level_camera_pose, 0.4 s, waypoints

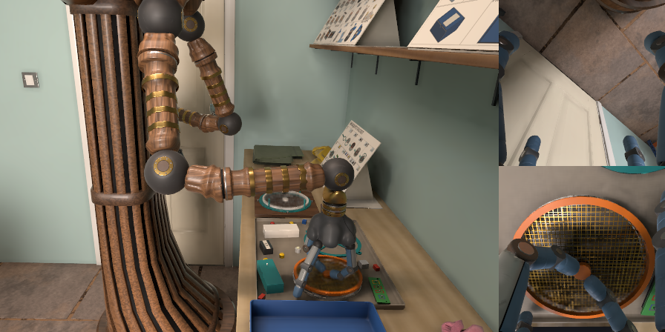R 222 589 880, 0 100 0, 70 0 -71, 16, tips 0 -18 163, 127 0 172, 0 18 163, -128 0 171. L -440 610 1897, 0 100 0, -1 0 -100, 195, tips 0 110 179, 110 0 179, 0 -110 179, -110 0 179. Base. Camera 611, 1 31 95, 100 -2 0
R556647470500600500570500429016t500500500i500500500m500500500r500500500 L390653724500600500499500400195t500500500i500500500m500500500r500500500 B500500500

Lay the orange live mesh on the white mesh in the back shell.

R555643470500600500570500429002t500503498i506500496m500495497r506500503
